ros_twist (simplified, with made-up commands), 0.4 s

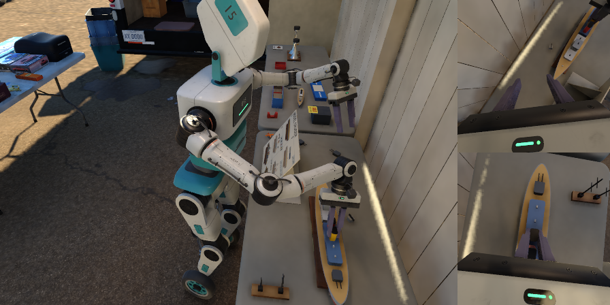R 576 -181 127, 9 -35 -93, -97 -24 -1, 18. L 539 263 316, 33 -24 -91, -58 -82 0, 70. Base. Camera 479 -948 1016, -30 73 -61, 92 38 0

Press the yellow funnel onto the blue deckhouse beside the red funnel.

right_twist: {linear: {x: 0.000, y: 0.001, z: 0.003}, angular: {x: 0.00, y: 0.00, z: 0.00}}
right_gripper: {position: 0.036}
left_twist: {linear: {x: 0.002, y: 0.002, z: -0.002}, angular: {x: 0.00, y: 0.00, z: 0.00}}
left_gripper: {position: 0.070}
cmd_vel: {linear: {x: 0.000, y: 0.000}, angular: {z: 0.000}}
